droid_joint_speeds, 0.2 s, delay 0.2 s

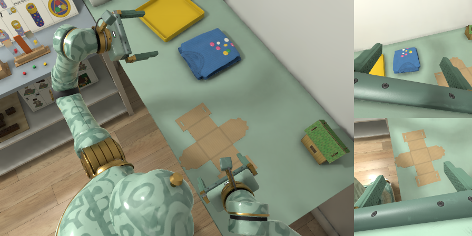R joints 112 23 -59 132 118 -94 -129, 364 42 320, 23 63 -74, 97 -8 24, 110. L joints 1 75 82 128 -125 111 -40, 395 455 436, 92 -5 -39, -22 -89 -41, 110. Torso joints 197. Base. Camera 189 -91 1058, 20 40 -90, 84 -54 -5

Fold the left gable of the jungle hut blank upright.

[0.01, 0.01, 0.00, 0.01, 0.00, 0.00, 0.01, 0.00, 0.00, 0.00, 0.01, 0.01, 0.00, 0.01, 0.00, 0.00, 0.000, 0.070, -0.025, 0.10]
